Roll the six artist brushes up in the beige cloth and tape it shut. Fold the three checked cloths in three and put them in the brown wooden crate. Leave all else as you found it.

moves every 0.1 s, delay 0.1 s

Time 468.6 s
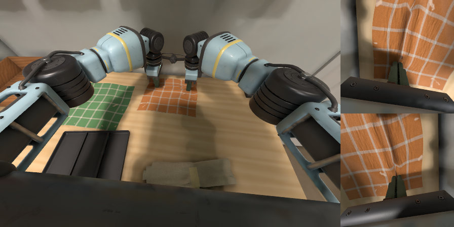C555 R524610362500600501514499599004e562550294 L485608368501600501485501401004e439549305 E505555

hold
L498504500499500501500
R502503500
hold
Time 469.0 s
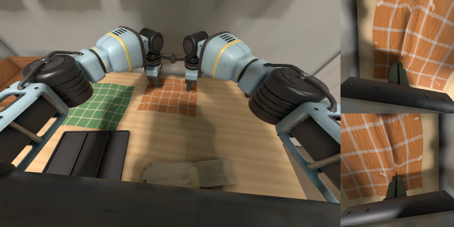C555 R524610362500600500514500599002e561550294 L485608368500600500485500401002e439549305 E505555

hold
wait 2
R501499499 L498499500500500500500
R501494498501501499500 L498494499
R501490498 L498490498501500500500
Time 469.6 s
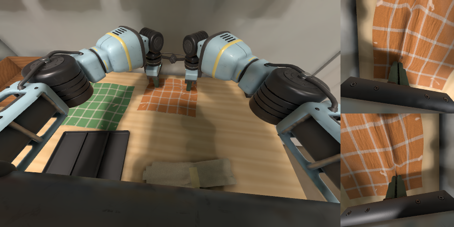C555 R524609361500600501514499599002e562550294 L484607367501600500485500401002e438549305 E505555

R502489497 L499489497502500501500
R501488496502500500500 L498488496502500501500
R500487495503500500500 L498487495503500500500
R500487494503500499500 L498487494503500500500
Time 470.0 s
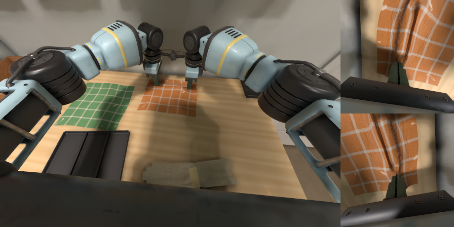C555 R524604359500600504515496599002e567548294 L484602365501600504485504401002e433547305 E505555

R500487493504500499500 L497487493503499500500
R500490492504501499500 L497489492504499500500
R500492491504501499500 L498491492505500499500
R500493491504500499500 L498492491505500499500
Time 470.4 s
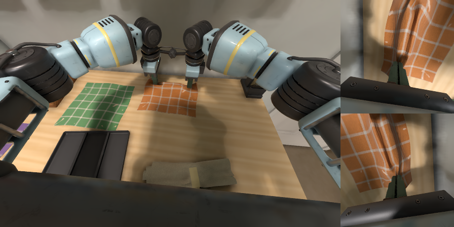C555 R524599356501600509515490598002e574546293 L484597362502600510485510402002e425545305 E505555

R500493491505500499500 L497492491504500500500
R499492490505500499500 L498492491504500500500
R500493490505500499500 L498493491505500500500
R500495490505500499500 L497494490506500500500e483494496
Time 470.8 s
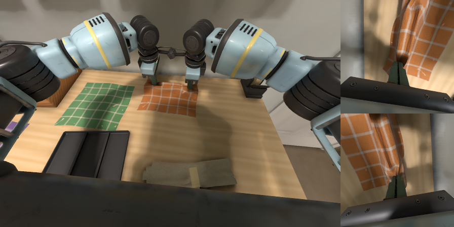C555 R523596352502599517515483597002e580545292 L483594358502599517485517402002e419544303 E505555

R499497489506500498500e512494497 L497496489506500499500e483494496
R499497488507500498500 L497496489507500499500
R499497488507500499500 L497497488507499500500
R499498488506500499500 L497498488507499500500
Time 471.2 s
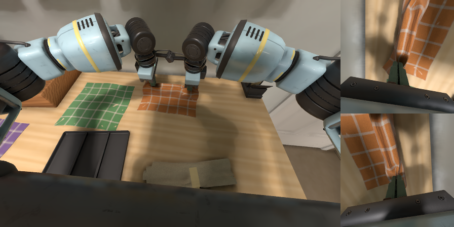C555 R522595347504596526514473595002e585544291 L482593353504596526486527405002e412542302 E505555

R499498488507500499500 L497498488507500499500
R499500488507500499500 L497500488507500499500
R499502488507501498500 L497502487507500499500
R499504488508500498500 L498504487507500499500
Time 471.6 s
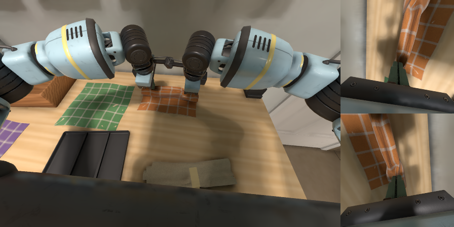C555 R521595342505593536514464592002e588544290 L482592348506593536487537408002e406542300 E505555

R499504488508500498500 L497504488508500499500
R499504488508500499500 L497504488508500500500
R499504488507500499500 L497504488507500500500
R499505489506500499500 L498505490506500499500
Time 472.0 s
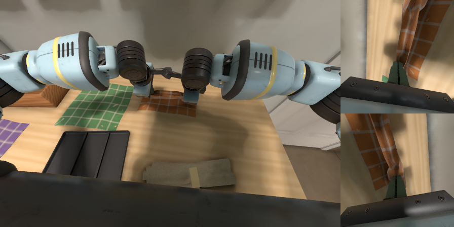C555 R521596336507588547513453587002e591545289 L481594342507588546487547413002e402544298 E505555

R499506491505500499500 L498506491505499499500
R499507492504500499500 L498507492505499500500
R500506492504501499500 L498506493505500500500
R500506492505501499500e500501500 L498506493505500500500
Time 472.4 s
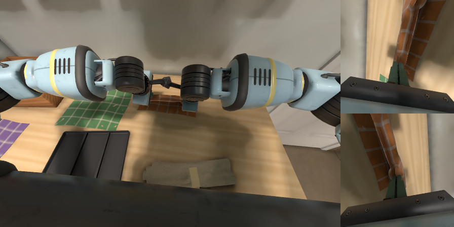C555 R520599333508585553513447584002e591547289 L480597339508584553488554417002e400546296 E505555

R499506493505500499500e500501500 L498506493504500500500
Re500501500 L498504495
R500501498 L499501498501500500500
hold
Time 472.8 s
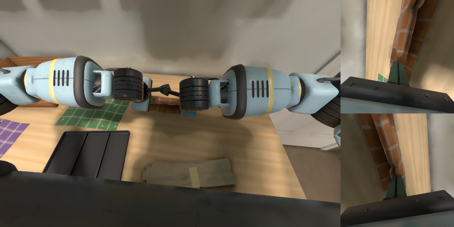C555 R520600331508582557512443581002e591547289 L480598337509582556488557419002e399548296 E505555

hold
R500502497502500499500 L499503497502499500500
R499505493504500499500 L499505493504499500500
R498506491505500499500 L499505491505500500500e498502499
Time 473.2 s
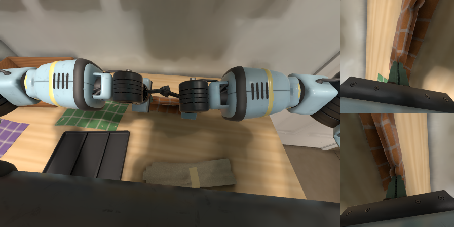C555 R520601329509580559512441580002e591548289 L480600335509580559489559420002e398549296 E505555

R498505491505500499500 L499504491505500500500
R498506492504500499500 L499505492504500500500
R499506494504500499500 L500506493503500500500
R499506495504500499500 L500506494503500500500
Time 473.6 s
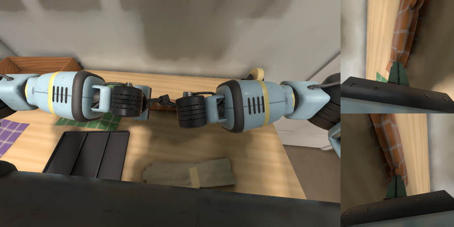C555 R519604326510576564511435575002e589550289 L479602332509577564489564424002e398550295 E505555

R500506496503500499500 L500506495504500499500
R500505497502500499500 L499505497
R500504498502500500500 L499504499502500500500
R500504499 L500504499
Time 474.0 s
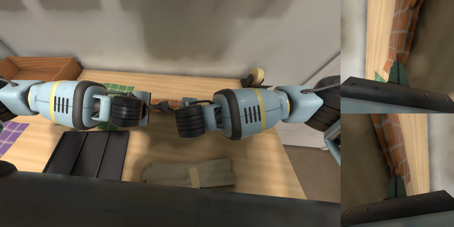C555 R519606324510574567510432573002e589552289 L479604330510574567489567427002e397553295 E505555

R500504500501500500500 L500504499
hold
hold
hold
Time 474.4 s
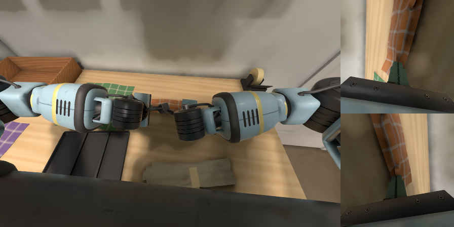C555 R519607324510573568510432572002e588553289 L479605330509574567489568427002e398553295 E505555

R501499501500500500510 L500499502501500500510
R501498502500500500512 L500497503501500500513
R500497503 L500497503
R500496503500500500508 L501496503500500500507
R500496503 L501496503
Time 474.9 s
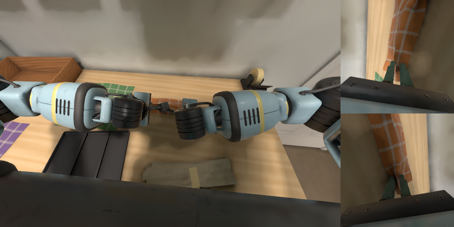C555 R519606325510573568510432572020e589552289 L479604331509573568489568428021e398553295 E505555

R501496503 L501496502
R500493499 L500494499
R499490495e498493501 L499491495500500500503
R499489492e498492501 L499489492
